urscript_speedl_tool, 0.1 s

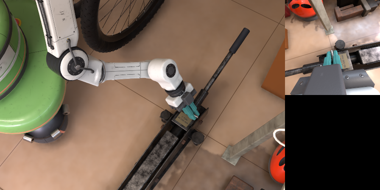R 100 1384 522, 46 79 -41, -66 0 -75, 9. Camera 1527, -5 92 40, 100 6 0

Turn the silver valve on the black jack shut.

speedl(in_tool([0.000, 0.000, 0.000, 0.00, 0.00, 0.00]), a=5)
rq_move(198)
